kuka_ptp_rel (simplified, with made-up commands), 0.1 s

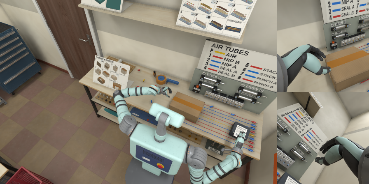R joints -3 11 55 133 88 -46 -27, 381 -491 217, 92 -12 -38, 37 -5 93, 24, tips 13 21 105, 17 58 106, 3 58 105. L joints 69 62 -45 122 74 -71 107, 519 73 227, 9 -58 -81, -99 0 -12, 32, tips 12 -17 104, 18 -61 105, 3 -61 106. Torso joints 219. Base. Camera -364 -98 1323, 56 30 -77, 43 -90 -4

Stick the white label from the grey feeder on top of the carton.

R: PTP_REL {A1 0.07, A2 -0.04, A3 -0.08, A4 0.08, A5 -0.23, A6 -0.04, A7 0.12}
R: GRIP(24.2)
L: PTP_REL {A1 0.07, A2 0.13, A3 -0.01, A4 -0.03, A5 0.22, A6 -0.06, A7 -0.18}
L: GRIP(31.8)
SET_base({forward -2.4, left -4.8, turn_left -0.95})
